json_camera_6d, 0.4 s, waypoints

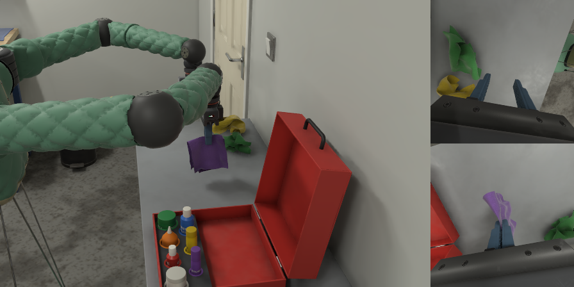R -23 -11 1543, -1 90 44, -19 -44 88, 3. L -73 -125 1773, 2 96 29, -99 7 -15, 50. Base. Camera 831, 1 -90 -45
{"right": {"position": [-0.023, -0.011, 1.543], "rotation": [-0.982, 0.074, -0.174, -0.188, -0.438, 0.879], "gripper": 0.003}, "left": {"position": [-0.073, -0.125, 1.773], "rotation": [0.167, 0.279, -0.946, -0.986, 0.065, -0.155], "gripper": 0.050}, "base": [0.000, 0.000, 0.000]}

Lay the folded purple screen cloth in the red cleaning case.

{"right": {"position": [0.013, 0.018, 1.389], "rotation": [-0.985, 0.065, -0.160, -0.172, -0.405, 0.898], "gripper": 0.003}, "left": {"position": [-0.074, -0.125, 1.772], "rotation": [0.167, 0.279, -0.946, -0.986, 0.065, -0.155], "gripper": 0.050}, "base": [0.000, 0.000, 0.000]}
